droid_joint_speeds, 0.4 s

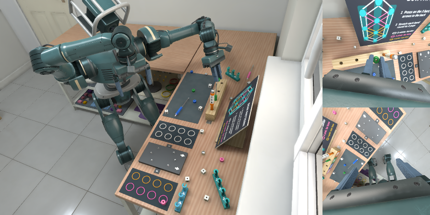R joints 134 13 -102 79 -48 97 -116, 416 -17 1100, 0 0 -100, 0 -100 0, 110. L joints 89 86 -69 120 86 -88 51, 417 386 955, 40 1 -92, 27 -96 11, 17. Torso joints 272. Base. Camera 1105 -186 1638, -68 25 -69, 46 88 -13

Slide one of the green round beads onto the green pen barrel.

[0.00, 0.00, 0.00, 0.00, 0.00, 0.00, 0.00, 0.00, -0.01, 0.04, 0.00, 0.05, 0.00, 0.02, 0.01, 1.00, 0.000, 0.000, 0.000, 0.000]
